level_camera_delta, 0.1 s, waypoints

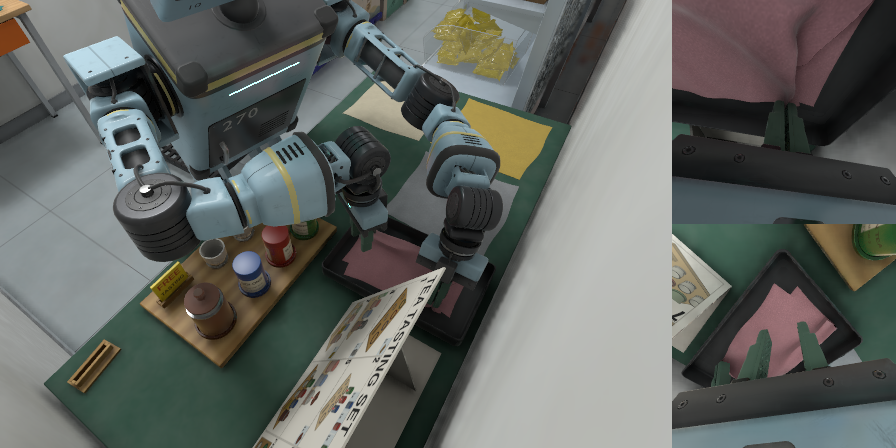R 23 630 462, 0 100 -4, -41 4 91, 32. L 163 697 360, -20 93 -31, 83 0 -56, 2. Base. Camera 729, -3 78 62, 100 4 0

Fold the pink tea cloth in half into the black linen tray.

R499506497501491501500 L500500500499501499498 B500500500
